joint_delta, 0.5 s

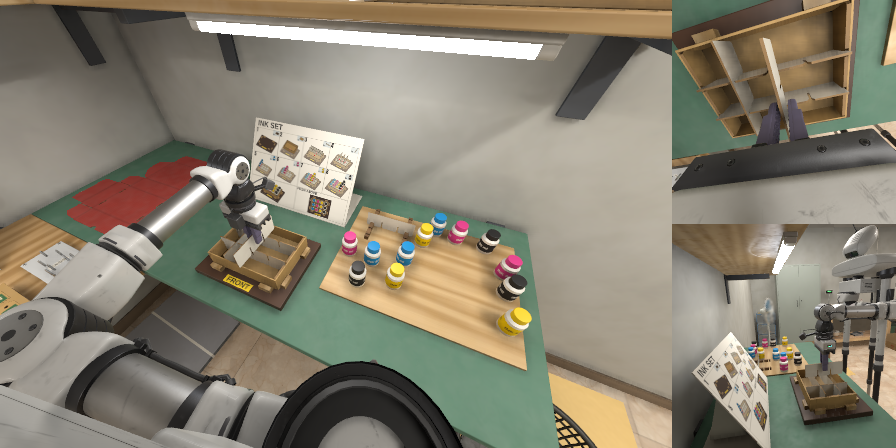R joints -93 93 87 102 87 92 2, 618 341 122, 0 0 -100, -18 -98 0, 13. Torso joints 630. Base. Head 14 46. Camera 248 19 623, 68 17 -72, 24 -97 0

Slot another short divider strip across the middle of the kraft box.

R500500500500500500500487 B500500500
